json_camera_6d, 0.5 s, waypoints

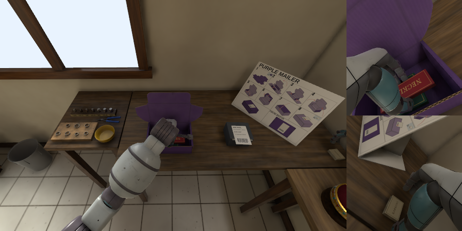R 840 168 744, 17 64 75, -10 -75 66, 87, tips 21 4 153, 30 111 154, 6 112 155. L -10 120 807, 1 66 75, 1 75 -66, 42, tips 21 -24 153, 30 -86 155, 6 -86 154. Base. Head 0 49. Camera 726, 0 -66 -75
{"right": {"position": [0.840, 0.168, 0.744], "rotation": [-0.980, 0.190, 0.062, -0.103, -0.746, 0.658], "gripper": 0.087, "thumb": [0.021, 0.004, 0.153], "index": [0.030, 0.111, 0.154], "middle": [0.006, 0.112, 0.155]}, "left": {"position": [-0.010, 0.120, 0.807], "rotation": [1.000, -0.012, 0.002, 0.010, 0.753, -0.658], "gripper": 0.042, "thumb": [0.021, -0.024, 0.153], "index": [0.030, -0.086, 0.155], "middle": [0.006, -0.086, 0.154]}, "base": [0.000, 0.000, 0.000], "head": [-0.001, 0.849]}

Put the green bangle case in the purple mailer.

{"right": {"position": [0.834, 0.194, 0.771], "rotation": [-0.980, 0.191, 0.060, -0.105, -0.746, 0.657], "gripper": 0.070, "thumb": [0.021, 0.012, 0.153], "index": [0.030, 0.104, 0.154], "middle": [0.006, 0.106, 0.154]}, "left": {"position": [-0.017, 0.084, 0.752], "rotation": [1.000, 0.017, -0.026, -0.030, 0.757, -0.653], "gripper": 0.057, "thumb": [0.021, -0.017, 0.153], "index": [0.030, -0.097, 0.155], "middle": [0.006, -0.096, 0.154]}, "base": [0.000, 0.000, 0.000], "head": [-0.001, 0.849]}
